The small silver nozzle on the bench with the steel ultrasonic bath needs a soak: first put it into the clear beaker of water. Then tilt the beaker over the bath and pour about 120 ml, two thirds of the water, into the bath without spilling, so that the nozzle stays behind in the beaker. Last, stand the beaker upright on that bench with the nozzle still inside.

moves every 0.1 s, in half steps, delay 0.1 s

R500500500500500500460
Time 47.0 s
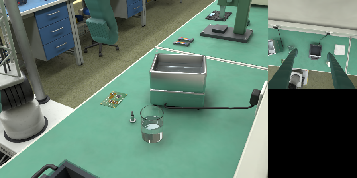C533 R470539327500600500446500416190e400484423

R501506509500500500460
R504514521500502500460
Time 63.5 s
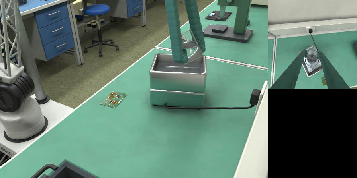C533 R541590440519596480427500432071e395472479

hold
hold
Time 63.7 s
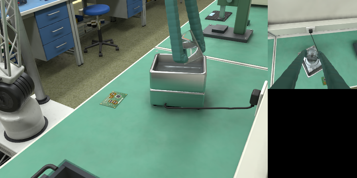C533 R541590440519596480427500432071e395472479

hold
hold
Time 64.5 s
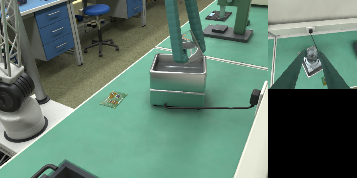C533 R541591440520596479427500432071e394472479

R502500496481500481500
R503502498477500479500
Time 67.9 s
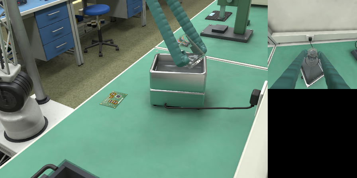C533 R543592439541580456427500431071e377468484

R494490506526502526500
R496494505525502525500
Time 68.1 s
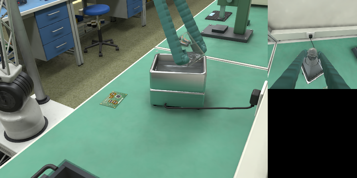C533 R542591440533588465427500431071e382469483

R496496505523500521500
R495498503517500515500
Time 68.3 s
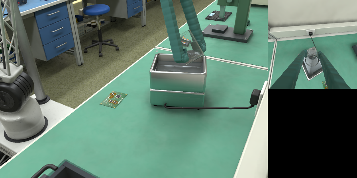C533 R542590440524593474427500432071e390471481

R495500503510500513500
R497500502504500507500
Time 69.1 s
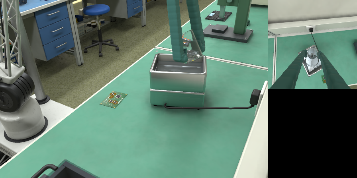C533 R541590441516597483427500431071e398472478

R464492457510508508500
R450492439516514514500
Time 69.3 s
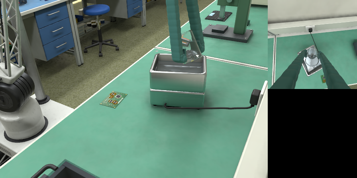C533 R540590439515597484427500432071e397472477

R443496427521520518500
R435506423523522521500
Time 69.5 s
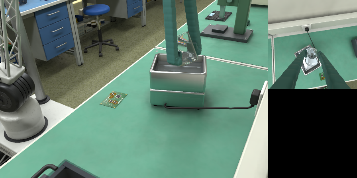C533 R535589433511599489424501435071e398473474

R436526424523522521500
R441542428524522520500
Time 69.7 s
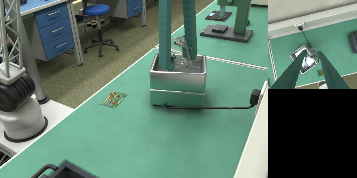C533 R528589425504600498419502442071e402474468

R446560437524522520500
R450570442525522517500
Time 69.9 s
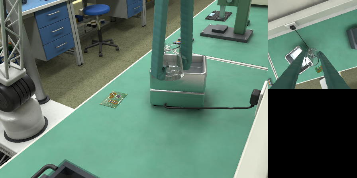C533 R522594417498600508414502449071e407476461

R457576449524520516500
R460580452523520514500
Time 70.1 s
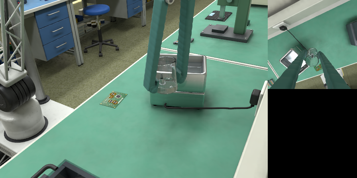C533 R516601411493598518410501456071e412479453

R462586455516522511500
R466588457508522505500
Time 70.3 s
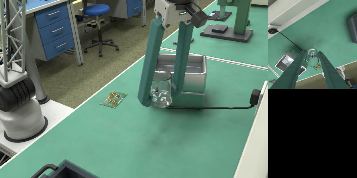C533 R512610406490595528407501463071e417483444

R475582468500518500500
R485570479497512499500
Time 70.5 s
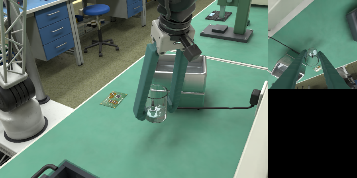C533 R508619401490594534404500471071e418485438

R494552490496506500500
R497538495
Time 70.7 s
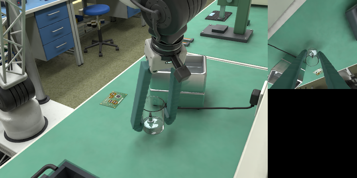C533 R506627399492594534403501476071e418486436

R499524498
R499514498
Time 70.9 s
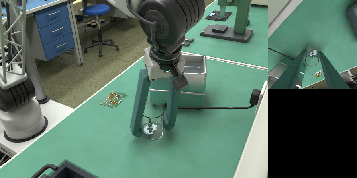C533 R506632398492594533403500477071e419486436

hold
hold
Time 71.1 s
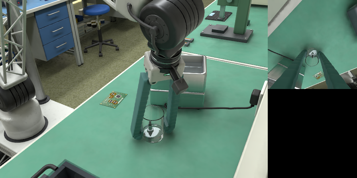C533 R506634398492594533403500477071e419486436

hold
R501502502500502500525
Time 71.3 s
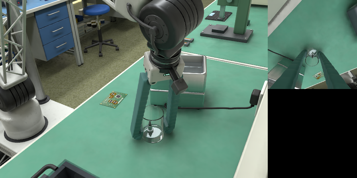C533 R506634398492594533403500477071e419486436

hold
R500502500500500500500
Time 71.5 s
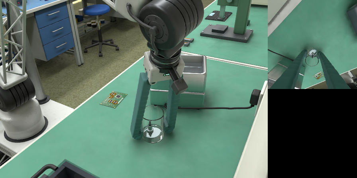C533 R506634398492594533403500477071e419486436

hold
hold
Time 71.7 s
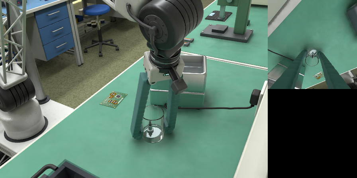C533 R506634398492594533403500477072e419486436

hold
hold
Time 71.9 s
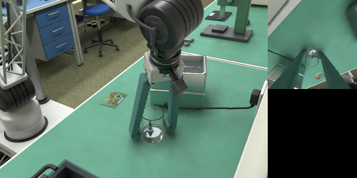C533 R506634398492594533403500477090e419486436

hold
R500490500
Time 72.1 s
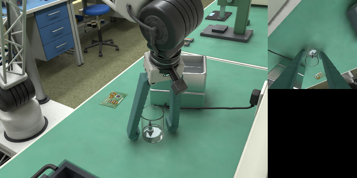C533 R506634398492594533403500477096e419486436

R501476497
R501450494
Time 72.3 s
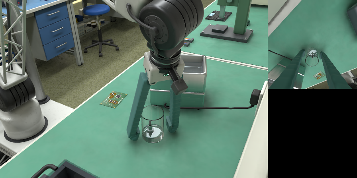C533 R506633398492594533403500477096e419486436

R502422492
R501400490
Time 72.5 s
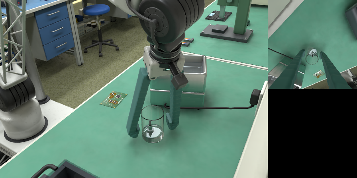C533 R506629398492594533403500477096e418486436

R503394489
R503394489
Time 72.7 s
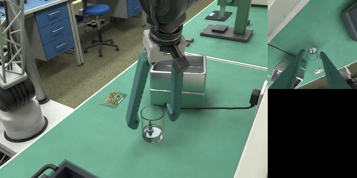C533 R506618397493594532403500477096e416484438

R503396489
R501410490
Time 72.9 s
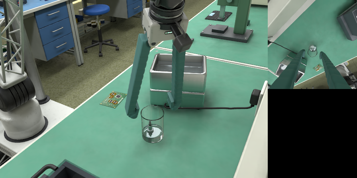C533 R507607395493594532403500477096e414484439

R500436493
R501466494
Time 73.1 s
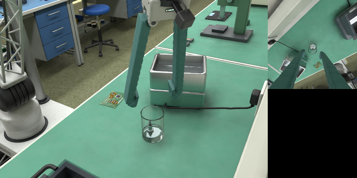C533 R507597394493595532403500477096e413483439

R501488497
hold
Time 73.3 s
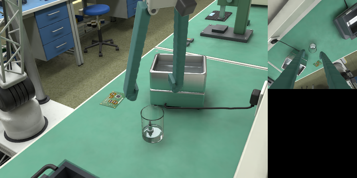C533 R507592394493594532403500477096e413483439

hold
hold
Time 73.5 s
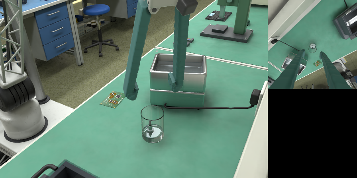C533 R507592394492594532403500477096e414483438

hold
hold
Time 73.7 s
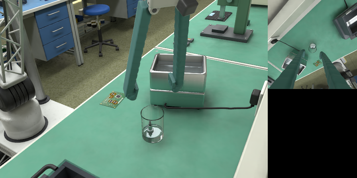C533 R507592394492594533403500477096e414484438

hold
hold
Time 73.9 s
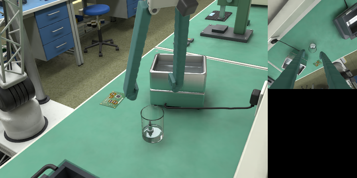C533 R507592394492594533403500477096e414484438

hold
hold
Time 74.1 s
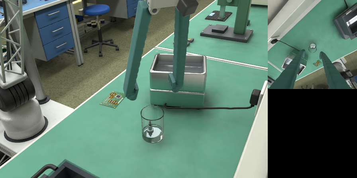C533 R507592394492594533403500477096e414484438

hold
hold
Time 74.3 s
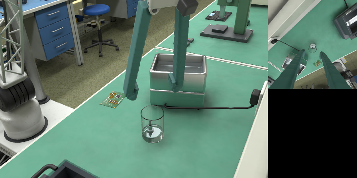C533 R507592394492594533403500477096e414484438

hold
hold
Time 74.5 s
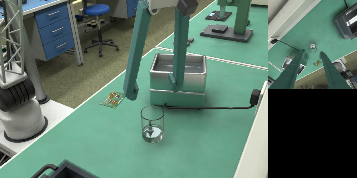C533 R507592394492594533403500477096e414484438

hold
hold
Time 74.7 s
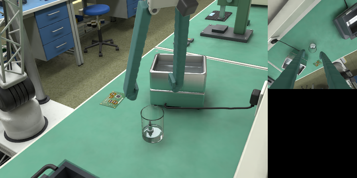C533 R507592394492594533403500477096e414484438

done
